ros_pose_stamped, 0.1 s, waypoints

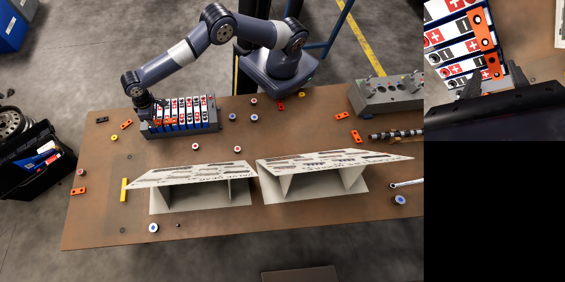R -48 -638 984, 0 0 -100, 85 -52 0, 52. Base. Camera 526 -678 1756, -39 21 -90, 58 81 -7
pose: {position: {x: -0.0481, y: -0.6380, z: 0.9842}, orientation: {x: 0.873, y: 0.488, z: 0.000, w: 0.002}}
gripper: {position: 0.0518}
base: {forward: 0.0000, left: 0.0000, turn_left: 0.000}

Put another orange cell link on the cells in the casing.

pose: {position: {x: -0.0398, y: -0.6275, z: 0.9995}, orientation: {x: 0.870, y: 0.492, z: -0.001, w: 0.003}}
gripper: {position: 0.0761}
base: {forward: -0.0001, left: 0.0001, turn_left: 0.000}
